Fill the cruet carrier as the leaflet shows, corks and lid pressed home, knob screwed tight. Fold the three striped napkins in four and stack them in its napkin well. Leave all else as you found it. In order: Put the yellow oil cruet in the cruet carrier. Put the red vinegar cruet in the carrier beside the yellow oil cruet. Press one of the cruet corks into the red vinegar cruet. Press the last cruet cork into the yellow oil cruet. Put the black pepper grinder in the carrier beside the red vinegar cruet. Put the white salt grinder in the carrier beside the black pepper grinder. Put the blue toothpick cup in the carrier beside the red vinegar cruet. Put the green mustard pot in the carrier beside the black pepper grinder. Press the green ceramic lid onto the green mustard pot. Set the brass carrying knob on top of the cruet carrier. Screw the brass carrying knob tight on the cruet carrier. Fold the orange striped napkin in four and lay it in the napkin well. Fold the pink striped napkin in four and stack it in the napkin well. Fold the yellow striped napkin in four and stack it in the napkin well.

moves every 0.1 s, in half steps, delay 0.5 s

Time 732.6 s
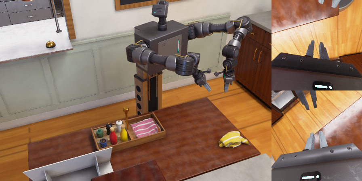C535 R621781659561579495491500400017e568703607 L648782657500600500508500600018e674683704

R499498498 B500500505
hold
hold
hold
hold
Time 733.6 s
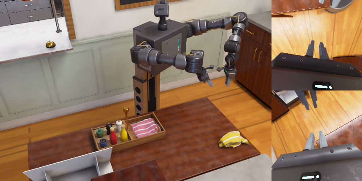C535 R626781669562579501502500400017e578703611 L653782669500600500498500600018e674683719

R488498403479494510500
R487498395478494511500
R490498396476494512500
R492498401476496512500
R497500410473498515500
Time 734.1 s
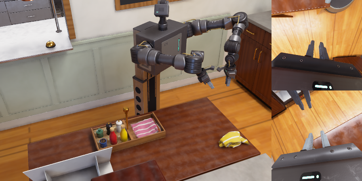C535 R625781659559581497504493400026e575701606 L653782669500600500498500600018e674683719

R504504418472498516500e501474507
R507506425469500519500e516462528
R511506430467500520500e525460542
R511504433466502519500e530464551
R511504433466502519500e531472552
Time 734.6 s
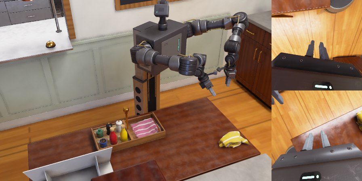C535 R622781635551584483510475404026e566696596 L653782669500600500498500600018e674683719

R511502433467502520500e531476555
R513502432467502520500e531488552
R513502432466502519500e529502546
R513504432466502516500e528516542
R519510429467502510500
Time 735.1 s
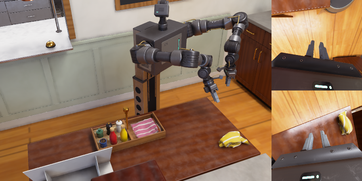C535 R624782618537584461515452413026e571688605 L653782669500600500498500600018e674684719

R523514425466502503500e522548523
R531520422465500496500
R534526419465500490500
R536528422467500489500e512578508
R533526427471500488500e502582493
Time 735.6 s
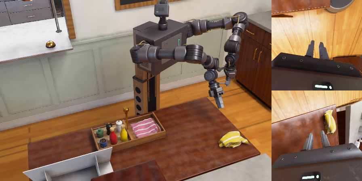C535 R628783601525575438522434429026e578690615 L653782669500600500498500600018e674684719

R525524437479500491500e493574477
R520524443486498493500e486560475
R517522449492498496500e485546473
R516520457e485538476
R511514467497500497500e487530482
